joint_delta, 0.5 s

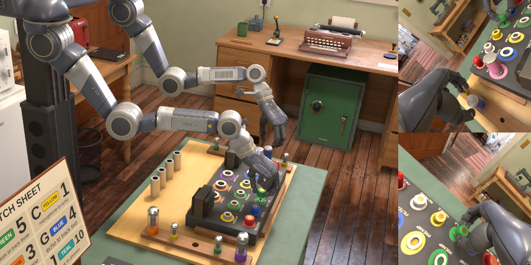R joints -11 47 -5 43 -1 -54 8, 661 -65 936, 0 0 -100, 99 14 0, 19, tips 15 29 124, 24 63 125, 6 64 126, -10 42 56, -22 41 51. L joints 10 38 2 59 24 -71 -43, 608 226 949, 0 0 -100, -87 49 -1, 44, tips 15 -17 125, 24 -76 125, 6 -76 125, -10 -40 66, -21 -39 60. Torso joints 710. Base. Camera 894 -1287 1754, -30 83 -46, 93 37 6

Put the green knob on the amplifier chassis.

R494489489509469512520485t501514496i499494498m500493497r500500500l501499501 L500502500498500501500499t500501500m500500500r500500501l501500500 B500500500
